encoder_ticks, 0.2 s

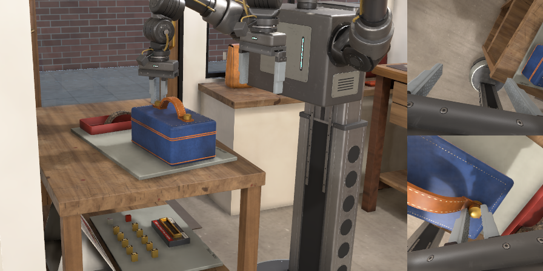R joints 119 21 -113 110 -69 21 140, 494 -157 150, 0 0 -100, 61 -79 0, 21. L joints 143 32 -131 100 -75 41 148, 506 311 291, 0 0 -100, 0 -100 0, 110. Torso joints 707. Base. Camera 1415 1323 586, -57 -77 -30, -81 59 2
3398,2286,760,3294,1258,2285,3636,21,3671,2408,556,3187,1200,2511,3730,110,707,0,0,2048

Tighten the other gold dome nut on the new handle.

3398,2286,760,3295,1257,2285,3635,13,3672,2409,556,3188,1200,2511,3730,110,707,0,0,2048
